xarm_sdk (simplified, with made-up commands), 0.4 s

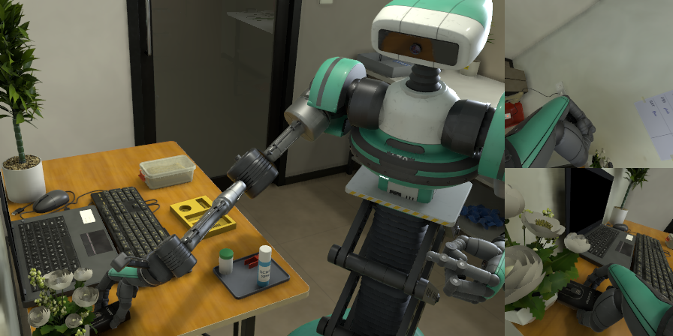R 690 -380 23, 41 -14 -90, -30 -96 1, 41, tips 15 18 124, 24 74 125, 7 74 125, -10 40 63, -21 39 57. L 541 174 327, 44 -89 13, -89 -41 22, 0, tips 21 -44 80, 17 -47 124, 6 -44 74, -10 -41 66, -22 -38 60. Base. Camera 1193 248 760, -76 -46 -45, -54 84 5
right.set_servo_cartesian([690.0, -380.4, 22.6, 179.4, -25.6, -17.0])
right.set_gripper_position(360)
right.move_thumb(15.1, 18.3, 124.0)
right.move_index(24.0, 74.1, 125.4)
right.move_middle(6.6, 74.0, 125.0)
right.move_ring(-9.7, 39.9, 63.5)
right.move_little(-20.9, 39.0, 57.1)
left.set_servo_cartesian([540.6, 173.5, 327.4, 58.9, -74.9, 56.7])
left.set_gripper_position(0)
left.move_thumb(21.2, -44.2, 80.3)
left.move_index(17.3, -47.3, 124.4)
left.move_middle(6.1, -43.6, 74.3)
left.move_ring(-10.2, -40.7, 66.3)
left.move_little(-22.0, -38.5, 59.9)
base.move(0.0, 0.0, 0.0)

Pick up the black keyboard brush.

right.set_servo_cartesian([670.7, -374.7, 43.1, 179.4, -25.6, -17.0])
right.set_gripper_position(227)
right.move_thumb(17.2, 47.6, 116.1)
right.move_index(22.7, 59.8, 122.6)
right.move_middle(5.4, 59.0, 121.0)
right.move_ring(-9.7, 39.9, 59.5)
right.move_little(-20.7, 39.4, 53.7)
left.set_servo_cartesian([537.6, 140.7, 313.7, 55.7, -81.4, 56.7])
left.move_thumb(21.5, -44.2, 80.4)
left.move_index(17.1, -48.5, 124.7)
left.move_middle(5.8, -44.0, 74.6)
left.move_ring(-10.1, -40.8, 66.8)
left.move_little(-22.1, -38.8, 60.3)
base.move(-0.1, 0.1, 0.0)
